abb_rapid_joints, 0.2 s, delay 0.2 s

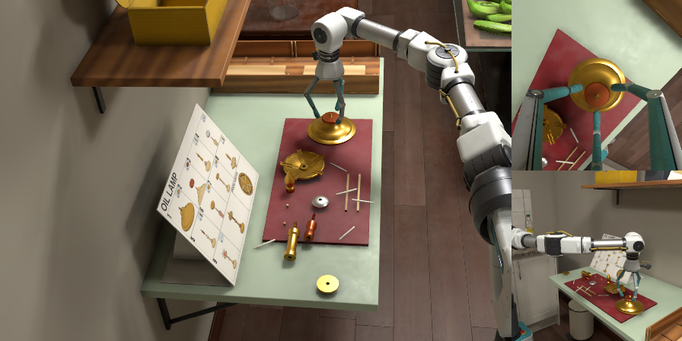R joints -31 95 35 47 -85 91 -40, 404 -792 895, 0 0 -100, -100 -1 0, 65, tips 0 -39 199, 33 19 199, -34 20 199. Torso joints 268. Base. Camera 384 891 2134, 12 -75 -65, -99 -8 -10
MoveAbsJ [-30.7,95.4,34.8,47.1,-85.5,90.9,-40.1], vmax, fine, tool0;
g_MoveTo 64.7;
Set_thumb [0.0,-38.8,199.5];
Set_index [33.4,19.3,199.2];
Set_middle [-33.5,19.6,199.2];
Set_torso [267.7];
Set_base [0.0,0.0,0.0];

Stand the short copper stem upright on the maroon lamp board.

MoveAbsJ [-28.6,96.0,35.0,46.7,-86.7,93.0,-40.1], vmax, fine, tool0;
g_MoveTo 65.1;
Set_index [33.6,19.8,199.2];
Set_middle [-33.8,19.9,199.2];
